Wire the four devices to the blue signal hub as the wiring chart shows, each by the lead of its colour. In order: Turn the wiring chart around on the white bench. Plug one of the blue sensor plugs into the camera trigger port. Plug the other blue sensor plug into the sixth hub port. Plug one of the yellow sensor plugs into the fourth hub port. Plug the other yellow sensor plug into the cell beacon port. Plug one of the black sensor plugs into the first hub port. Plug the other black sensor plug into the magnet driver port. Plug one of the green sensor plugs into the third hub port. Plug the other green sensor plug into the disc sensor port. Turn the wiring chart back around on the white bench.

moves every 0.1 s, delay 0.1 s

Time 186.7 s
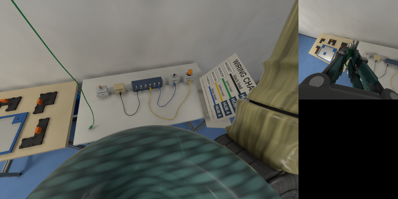C557 R425496344442572538581548532012e578469333 E486557

R542522527504503495500e534512502
R544526528503503494500e535513502
R545528529503503493500e534515502
R544532529503502493500e533517503
R542536528503503493500e531518503
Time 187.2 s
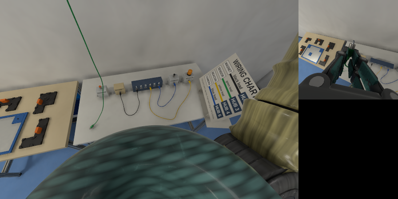C557 R451510361452574546587537531012e596476334 E486557

R541541527502503493500e529518504
R540545526501503492500e527520505
R539546526501502492500e525521505
R538547526501502493500e524522505
R536549524500502493500e522521505
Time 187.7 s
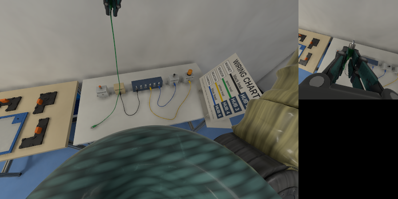C557 R473534375464578551593525529012e612487337 E486557

R533550521500502494500e518521506
R526552516500502495500e514521508
R520555512500502496500e509521510
R513558507500501497500e504520512
R509560503500500498500e501521514
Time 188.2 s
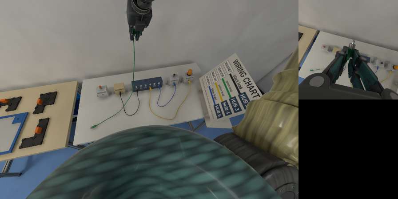C557 R488563385473581551595516525012e622499341 E486557

R507561501500500498500e498522516
R507561501499500498500e497523517
R507562501e496525518
R507561502499501499500e496526518
R507561501e494528518
